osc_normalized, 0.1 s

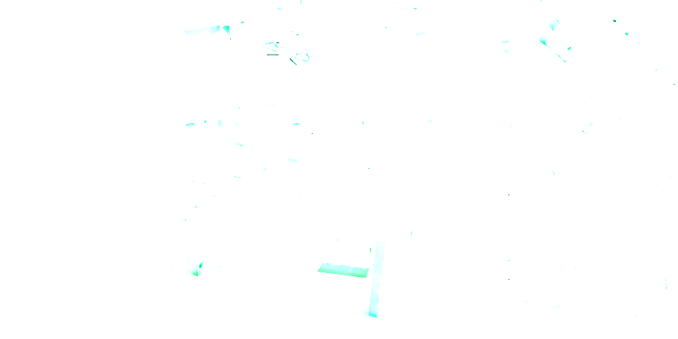R 432 -89 179, 0 0 -100, 0 -100 0, 128. L 328 356 126, 0 0 -100, 98 -21 0, 20. Base. Camera -231 837 403, 73 -58 -36, -62 -79 1

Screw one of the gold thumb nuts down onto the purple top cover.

[0.000, 0.000, 0.000, 0.000, 0.000, 0.000, -1.00, 0.002, -0.001, 0.000, 0.000, 0.000, -0.360, 0.81, 0.000, 0.000, 0.000]
